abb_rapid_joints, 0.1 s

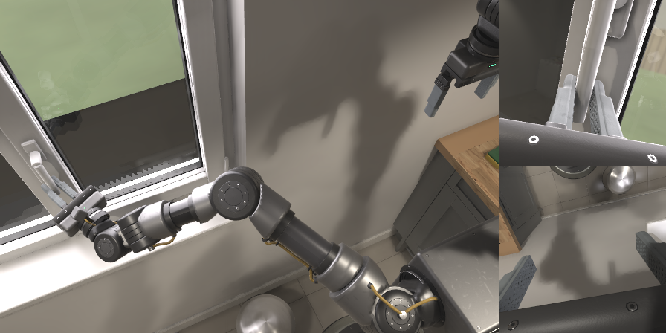R joints 164 -1 -122 65 40 109 -85, 316 13 1619, 0 0 -100, 0 100 0, 110. L joints 112 25 119 72 11 -65 41, 629 810 1375, 86 47 21, 48 -88 0, 16. Torso joints 868. Camera -38 602 2220, 51 -23 -83, -41 -91 0
T_ROB_R: MoveAbsJ [164.3,-1.4,-122.3,65.1,40.2,109.5,-84.6], vmax, fine, tool0;
T_ROB_R: g_MoveTo 110.0;
T_ROB_L: MoveAbsJ [111.6,24.9,118.5,71.7,10.7,-65.0,41.4], vmax, fine, tool0;
T_ROB_L: g_MoveTo 16.5;
Set_torso [868.3];

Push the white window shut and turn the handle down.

T_ROB_R: MoveAbsJ [164.5,-1.2,-122.4,65.6,40.5,109.2,-84.5], vmax, fine, tool0;
T_ROB_L: MoveAbsJ [112.1,23.7,118.3,73.5,10.6,-65.7,41.3], vmax, fine, tool0;
T_ROB_L: g_MoveTo 35.5;
